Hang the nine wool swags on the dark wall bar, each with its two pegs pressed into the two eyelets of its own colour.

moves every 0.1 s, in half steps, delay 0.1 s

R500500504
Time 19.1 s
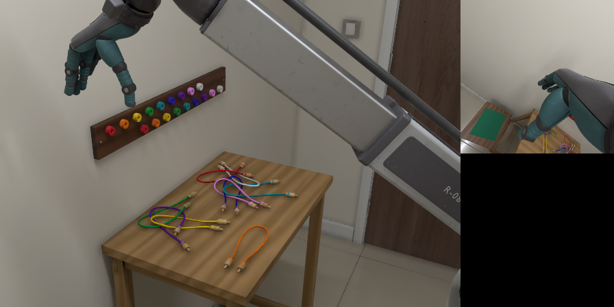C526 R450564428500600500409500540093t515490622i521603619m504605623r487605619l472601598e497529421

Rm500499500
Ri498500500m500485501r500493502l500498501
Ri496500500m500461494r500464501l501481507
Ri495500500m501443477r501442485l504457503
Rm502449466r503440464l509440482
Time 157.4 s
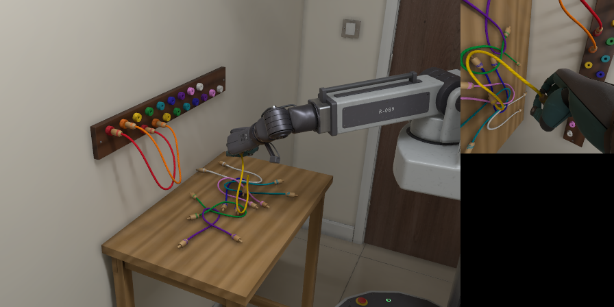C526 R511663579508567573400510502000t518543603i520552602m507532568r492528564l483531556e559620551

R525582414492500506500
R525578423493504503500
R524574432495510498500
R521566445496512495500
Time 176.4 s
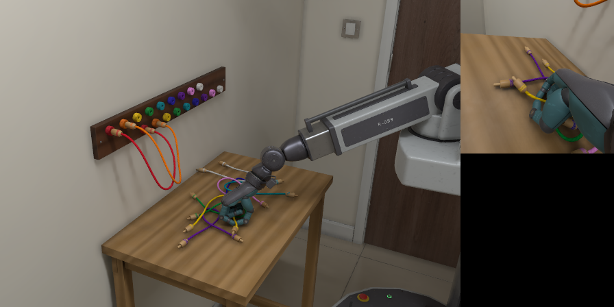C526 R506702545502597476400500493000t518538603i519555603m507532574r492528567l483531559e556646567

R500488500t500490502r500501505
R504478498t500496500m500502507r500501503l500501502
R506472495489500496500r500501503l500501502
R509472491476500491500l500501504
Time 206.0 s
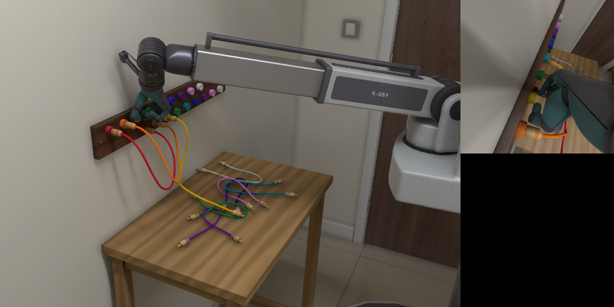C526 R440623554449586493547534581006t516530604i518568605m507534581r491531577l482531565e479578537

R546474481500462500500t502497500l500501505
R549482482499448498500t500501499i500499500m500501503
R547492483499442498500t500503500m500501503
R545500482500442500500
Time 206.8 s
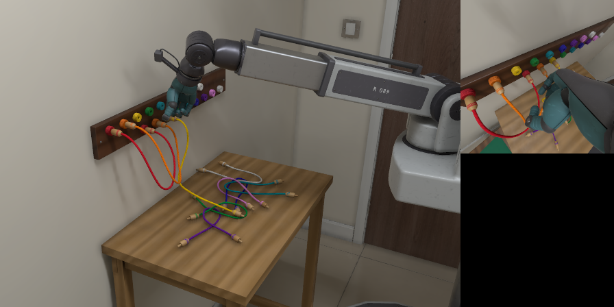C526 R459621544465586463485534593012t517526604i517570605m506536587r491532578l482532570e507575541

R521510493499486498500
hold
hold
R499500503
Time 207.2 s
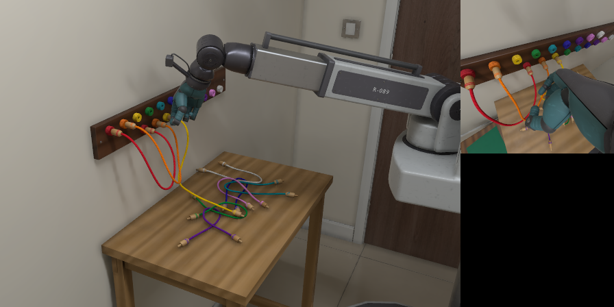C526 R464623542469586460476534591012t517526604i517570605m506536587r491532578l482532570e513577542

B500493500
B499479500
B498463499
B497451499
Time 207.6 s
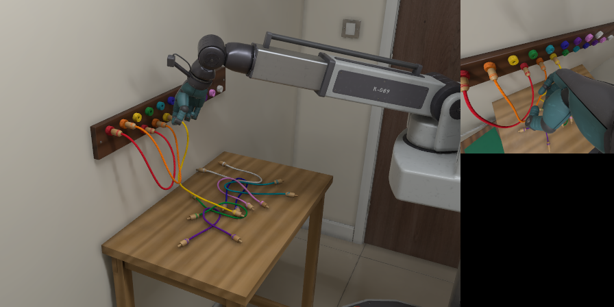C526 R466623546470586460476534591012t517526604i517570605m506536587r491532578l482532570e515577545

B496445499
B496444500
B497449500
B498458500
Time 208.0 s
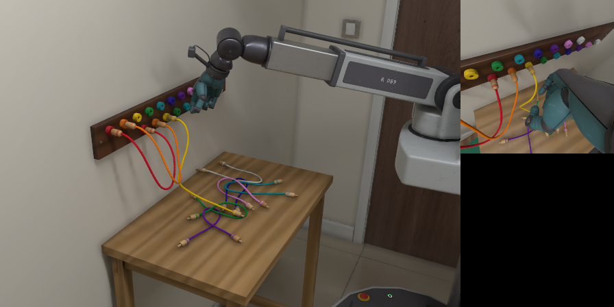C526 R478622570469586460476534591012t517526604i517570605m506536587r491532578l482532570e527578569

B499472499
hold
hold
hold
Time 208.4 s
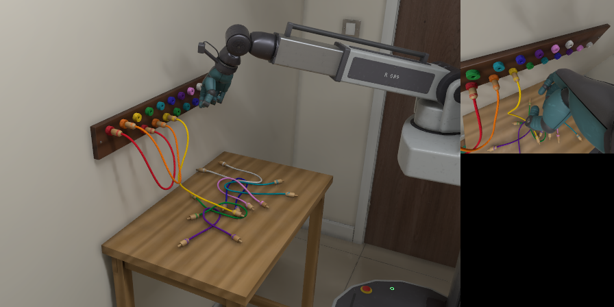C526 R481622577469586459476534591012t517526604i517570605m506536587r491532578l482532570e530578576

hold
hold
R508520503501484502500
R514544496503468503500
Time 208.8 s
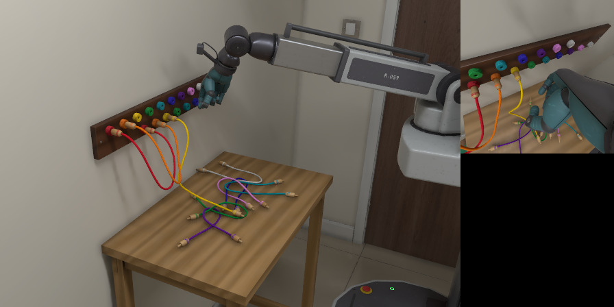C526 R481623576469586460476534591012t517526604i517570605m506536587r491532578l482532570e530578576

R517558494505456502500
R517560494506448504500
R517562494507442506500
R517560494505440506500
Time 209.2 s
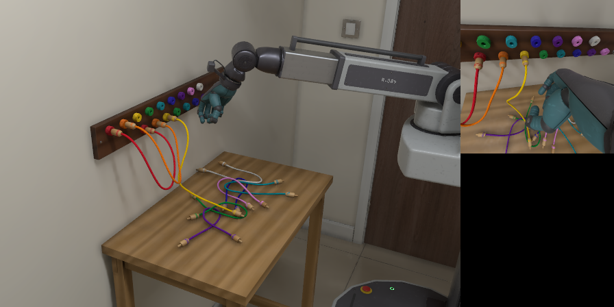C526 R485637574484588455441528576012t517526604i517570605m506536587r491532578l482532570e537591581

R515556495505440506500
R515552495503440507500
R514552496503440507500
R514550496502440510500
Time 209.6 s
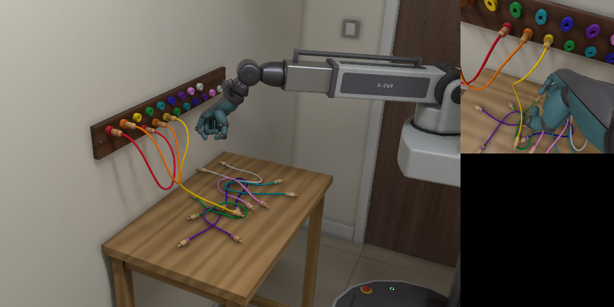C526 R488647573498589454416523549012t517526604i517570605m506536587r491532578l482532570e540599586

R514550496502440510500
R515550493500438509500
R513550494499438507500
R513550494497440508500
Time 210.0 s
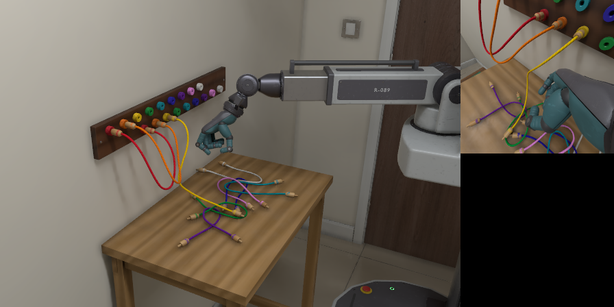C526 R492659571513590458401516502012t517526604i517570605m506536587r491532578l482532570e539611595

R513550494497440508500
R515550493497438508500
R515552493497438508500
R515554493494440507500
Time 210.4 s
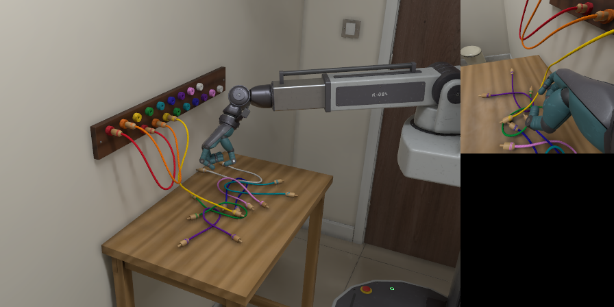C526 R495669569524590463407510465012t517526604i517570605m506536587r491532578l482532570e534619599

R516554493494440507500
R518558492494440505500
R520560491494444505500
R519560489493448503500
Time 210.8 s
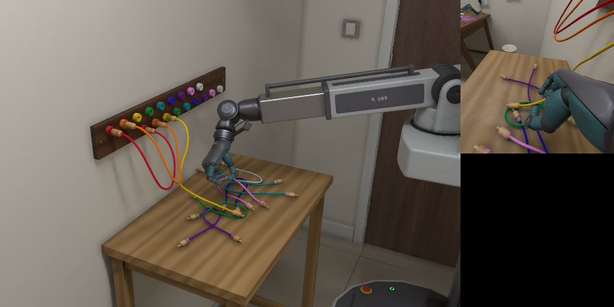C526 R500682567534590473433503425012t517526604i517570605m506536587r491532578l482532570e524634603

R519558489495458502500
R516550493496470502500
R512530497
hold
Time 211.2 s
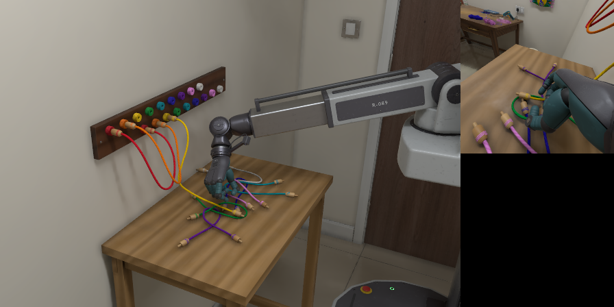C526 R503692566538590479452500412012t517526604i517570605m506536587r491532578l482532570e519642602

R501500502500500500500
R499500503
R498500501t500501500i500498500
R492506488504496509500t500503500
R488514477508494518500t500502499i500497499m500500499r500499499
R488524477512494521500t500501500i500499500m500501500
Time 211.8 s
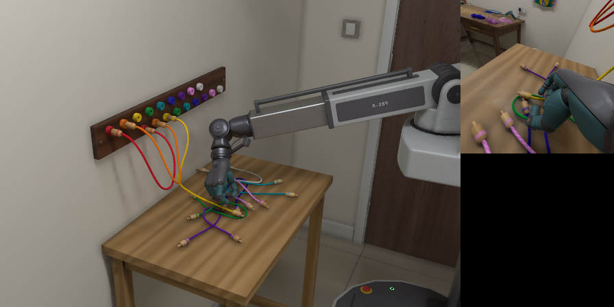C526 R502694564535592482454500411009t517528604i517568605m506536587r491532578l482532570e520644598

R490530483511494519500t500501500
R494530492506496513500t500502500i500497499m500500499r500500499l501500500
R498524496t500500501i500499500m500500501r500501500l500500501
R500514500t500503501i500496500m500500501
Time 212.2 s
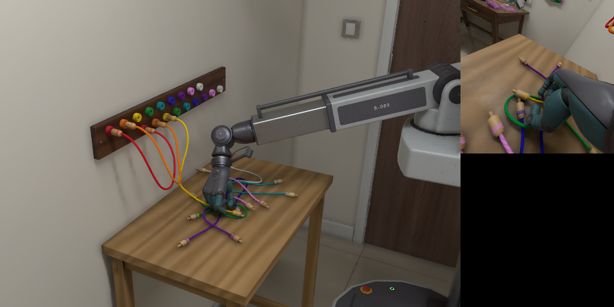C526 R500700561525596488457500410007t517529604i518566605m506536586r491531578l482532570e521647594

Rt500504500i500496500m500500501
Ri501495500
R501502502i501495499r500499500
Rt500502500i501495499
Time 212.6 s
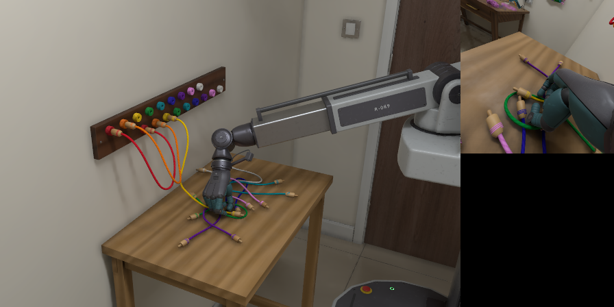C526 R500701560525596488457500410001t517533604i518562605m506536587r491532578l481532571e521648594

Rt500502500i500495498
Rt500503500i500495499
Rt501503500i501495499
Rt501503500i501496499r500500499
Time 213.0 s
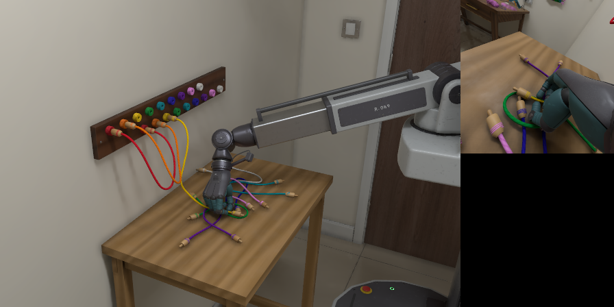C526 R500701560525596488457500410000t517536604i519556603m506536587r491531579l481532571e521648594

Rt500504500i501495498
R500496500t500504500
R505484491t500504500i501495498
R513474481t500502498i500497498m500500499
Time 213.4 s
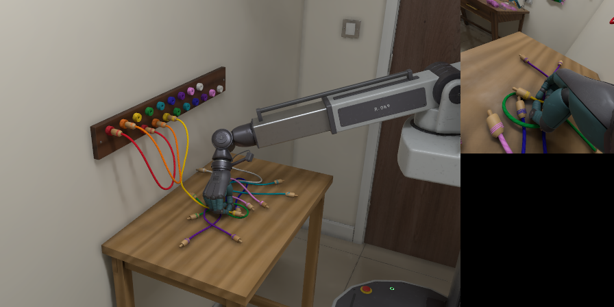C526 R500701560525596488456500410000t517538605i520554604m506536587r491531578l481532571e522647593

R525476463t501505496i501494496m500499496r500499497l501500497
R534486448t501509494i501491493m500498496r500499496l502499496
R534502443i502492494m500498496r500499496
R531514451i501492494m500498496r500499496l502500496
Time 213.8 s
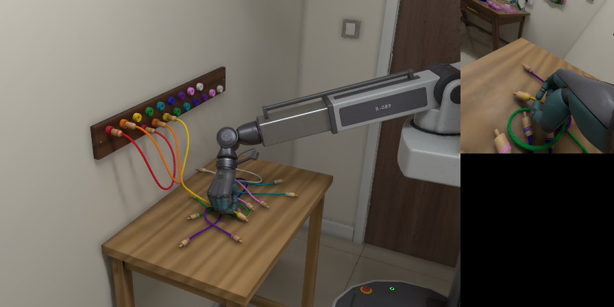C526 R505697553524596488456500410000t518538604i520553603m506535584r492531576l482531568e526644587

R523522463m500498496r500499496l502500496
R517524475500500500500m500499497l501500497
R510516487t500504497i500498497m500500499r500500499l501500501
Rt500495500i499508501m500502505r500501503l500501504
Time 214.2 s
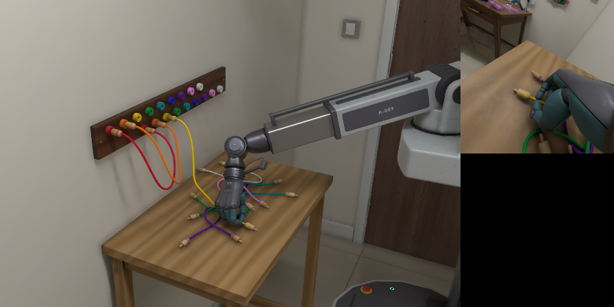C526 R510702543525596488457500410000t518538604i520553603m507533579r492529572l483531563e531648579

R499496503t500489500i498515502m500501503r499502505l499501505
R499492503t500487502i498516503m500501503r500501503l499501504
R501480506499500494500t500492501i498510501m500501503r500501502l499501504
R505466511499500487500t500497500i499503501
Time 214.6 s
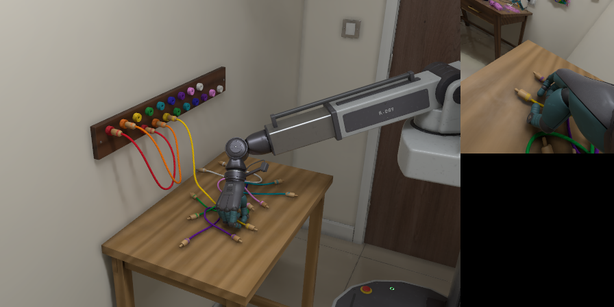C526 R511701543524596488457500410006t517529604i518566605m507534583r491531577l482532568e531647579

R507462516498500477500m500501503
R511468519498500470500t500500499m500501502
R507482515498500477500l500500501
hold
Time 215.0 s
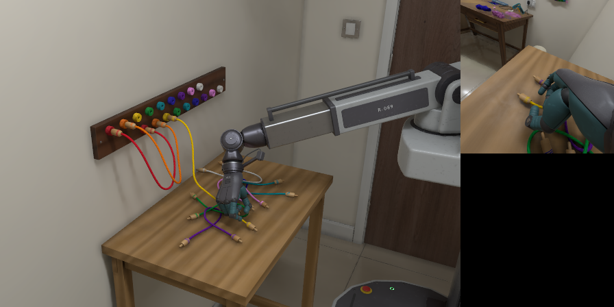C526 R513694546538592487457506410011t517526604i517569606m507536586r492532578l482532570e527643582

hold
hold
hold
hold
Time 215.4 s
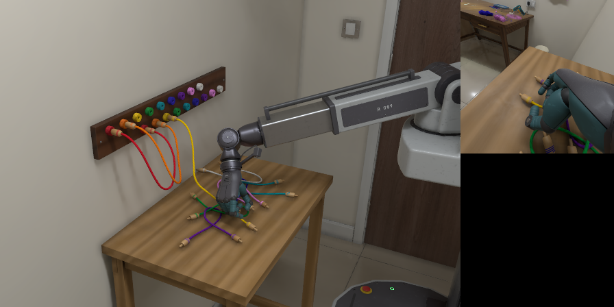C526 R513693547542590487457507410011t517526604i517569606m507536587r492532578l482532570e526642582

R501476506
R503452512500502500500
R510434528500508500500
R516426545500512500500
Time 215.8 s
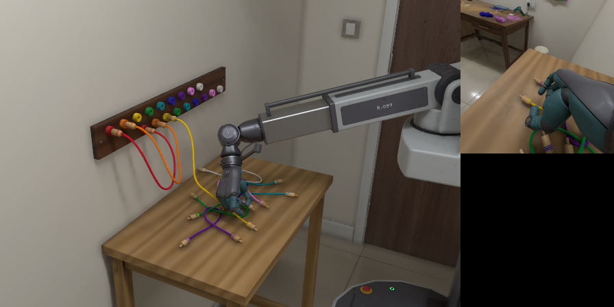C526 R514687548542590487456507410011t517526604i517569606m507536587r492532578l482532570e528635585

R522428558500514500500
R523436566500514500500
R523450566499510498500
R520462559499506498500
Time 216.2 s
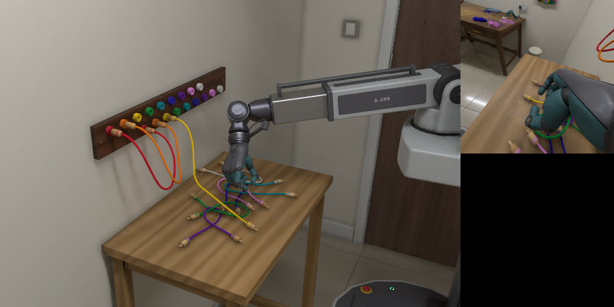C526 R518673560540590483447507415011t517526604i517569606m507536587r492532578l482532570e536624596

R512480536
hold
R499500503
hold
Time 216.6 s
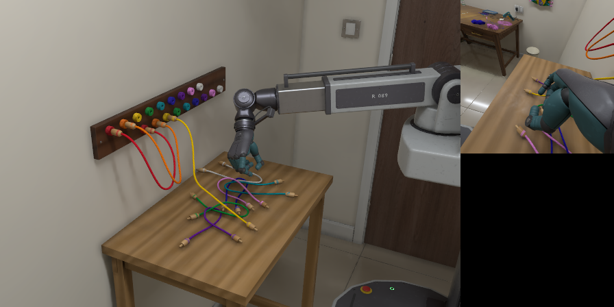C526 R521669566540590482446507416011t517526604i517569606m507536587r492532578l482532570e538622600

B500501500
B500508500
B501521500
B502535500
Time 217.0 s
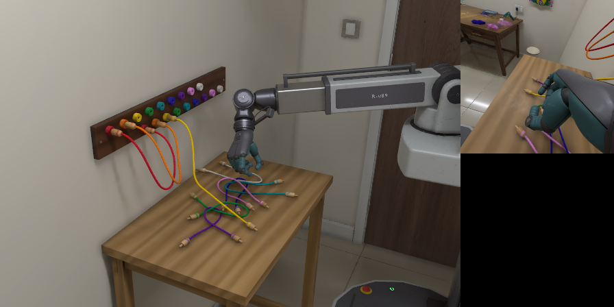C526 R520669565540590482446507416011t517526604i517569606m507536587r492532578l482532570e536622596

R496502495 B503547500
B503553500
B503555500
B502551500
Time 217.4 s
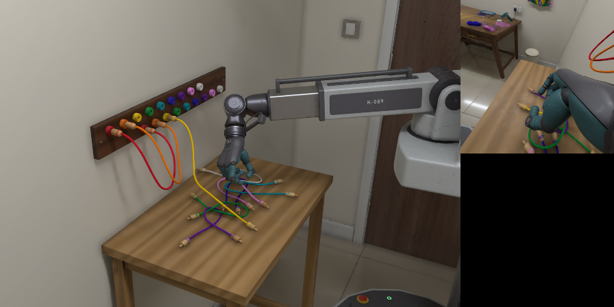C526 R512669549540590482446507416011t517526604i517569606m507536587r492532578l482532570e529622583

B502543500
B502531500
B501516500
hold
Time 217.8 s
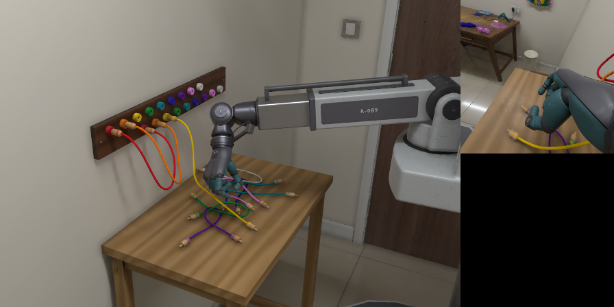C526 R503669532540590482446508416011t517526604i517569606m507536587r492532578l482532570e521622566

hold
hold
hold
hold
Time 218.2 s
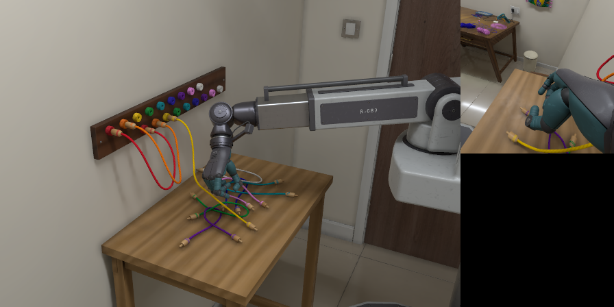C526 R504669532540590482446507416011t517526604i517569606m507536587r492532578l482532570e521622566

hold
hold
R509514520500502500500
R517530538500506500500
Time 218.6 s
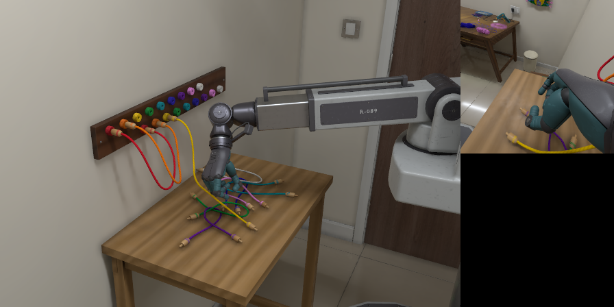C526 R503669532540590482446507416011t517526604i517569606m507536587r492532578l482532570e521622565

R525546557500510500500
R530556563500512500500
R533562560500512500500
R532562552500510500500
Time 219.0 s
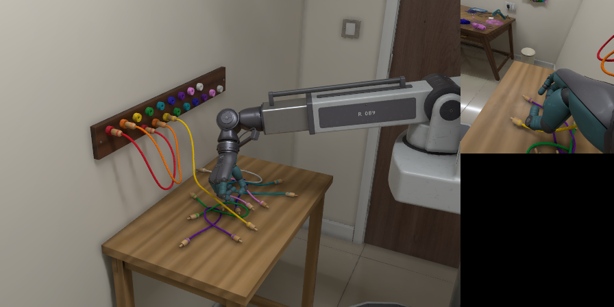C526 R509680543539590479440507420011t517526604i517569606m507536587r492532578l482532570e530632576

R528558533500508500500
R523550516
R512530508
hold
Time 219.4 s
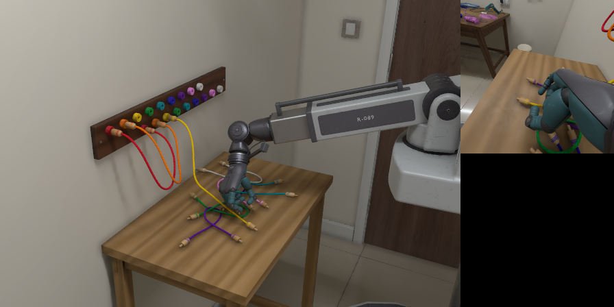C526 R514690549538590476436507423011t517526604i517569606m507536587r492532578l482532570e535639580

hold
hold
hold
R506512484501498502500t500502500i500498499
R509526467503496503500i501497499
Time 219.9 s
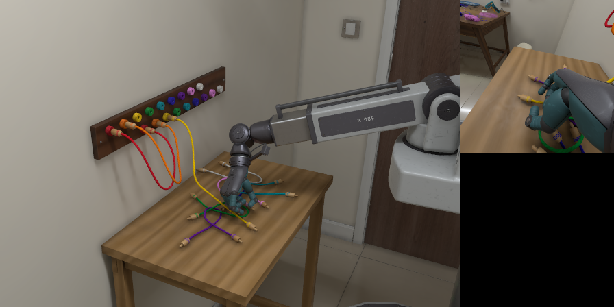C526 R515692549538590477436507423011t517526604i517569606m507536587r492532578l482532570e535641579

R510538465504496505500t500507498i501492497m500499497r500499497l501500498
R508544474504496505500t500501500i500498500m499500500r499500500l501500500
R505540487502496504500i500502501
R500528496i500500501m500501502r500500501
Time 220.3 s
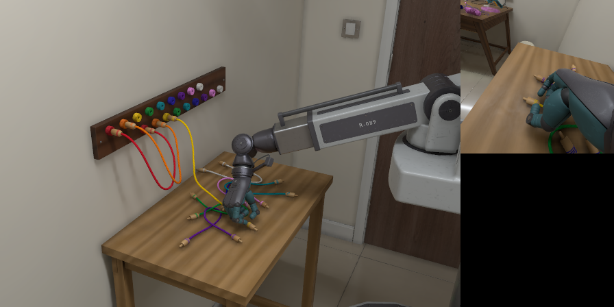C526 R517700542536591481439508421005t518530603i518565604m506536585r491531577l482532569e537647573

R500516500t500503501i501496500
R501508502t500504500i500495499
R501506502t500504500i500496500
R499506503t500503500i500496500
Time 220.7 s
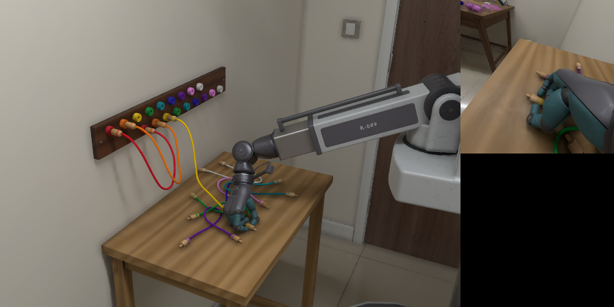C526 R517703541535592481439507421002t518532604i519561603m506536587r491531578l482532570e537649573

Rt500499500i500500501
Rt501505497i501495498m500499498r500499498l501500499
Rt501511494i502490495m500498496r500499496l501499497
Rt501515493i502487493m500498496l502499496
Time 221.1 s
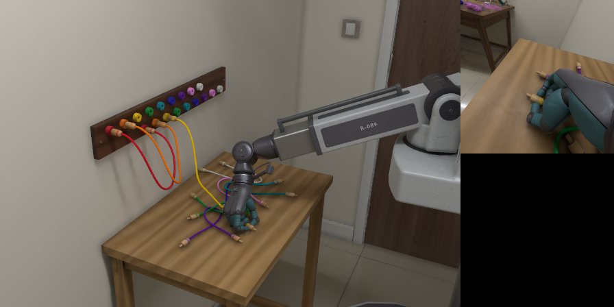C526 R517703541535592481439507421001t518532604i519559603m507536586r491531578l482532570e537649573

Rt501514493i502487493m500498496r500499496l502499496
Rt501514493m500498496r500499496l502500496
Rt501515493i500486492m500498496r500499496l501499496
R497490503500504500500t502523485i502479484m500499496r500499496l501500497
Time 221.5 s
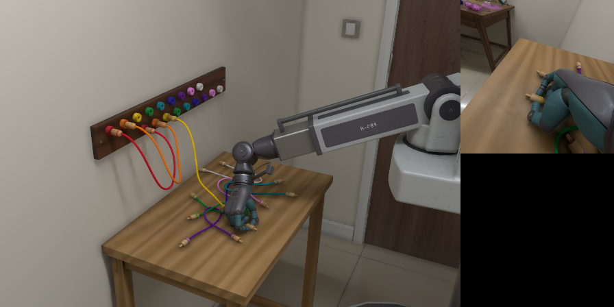C526 R517703542535592481439507421000t518535603i521559603m507533581r492530574l484531565e537649573

R495470502500512500500t504528479i505475477m500499496r500499496l500500497
R493462503501528497500t504526480i505476479m500499496r500499496l500500497
R495466502502546495500t504522485i505479484m500499496r500499496l500500497
R493470503502556495500t503518488i504482488m500499496r500499496l501500497
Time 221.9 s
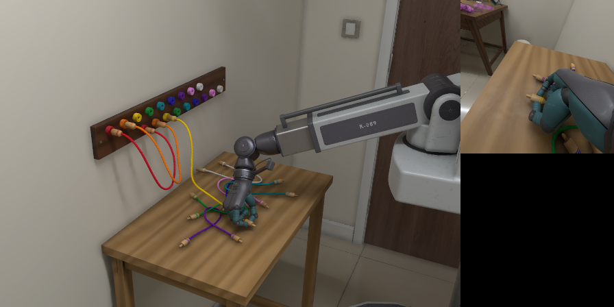C526 R516698542533591477429509431000t517536604i519559603m507532576r492529569l483530560e542643572

R491466504502558495500t503519487i504481487m500499496r500500496
R486464504502558495500t503522484i505479483m500500497r500500496l500501498
R484462503500558491500t504525481i506477480m500501498
R482462504500556485500t505527478i507475477l500501500
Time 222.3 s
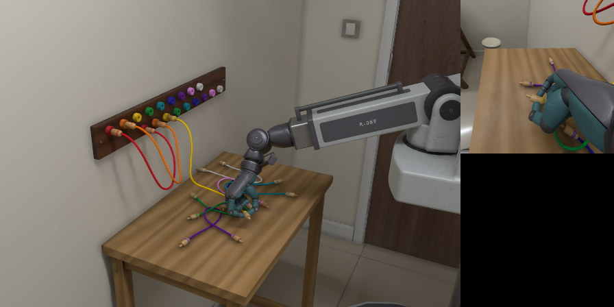C526 R514692541527591467409512461000t517536604i519559604m507531572r492528565l484530557e549637570

R480460505500552480500t506528477i507474476m500501499r500501498
R477458503501552478500
R475456502504556479500t505528477
R475456502507560482500
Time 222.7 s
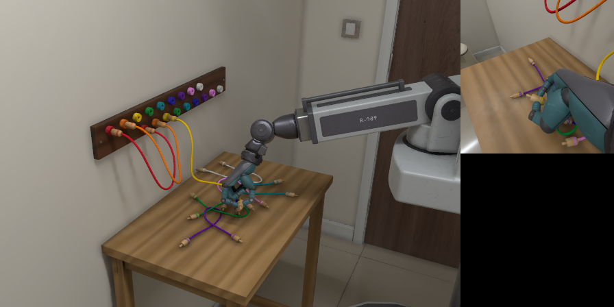C526 R509682542523587456404527504000t517536604i519559604m507532570r492529564l483531556e549626564

R473454503510564487500
R470454502508566494500
R468452501509566500500
R466452502505566506500
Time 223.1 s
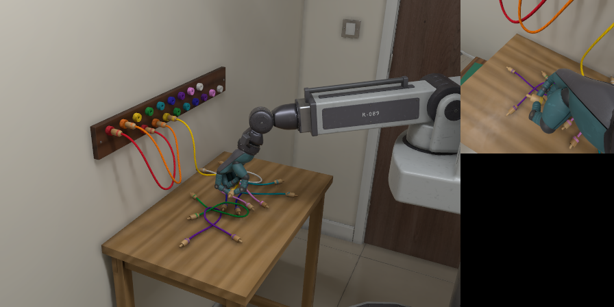C526 R504674542512588454416533542000t517536604i519559604m507532570r492529564l483531556e548619557

R464450503502564514500
R461450502498560516500
R458448504497558517500
R453446503494556511500
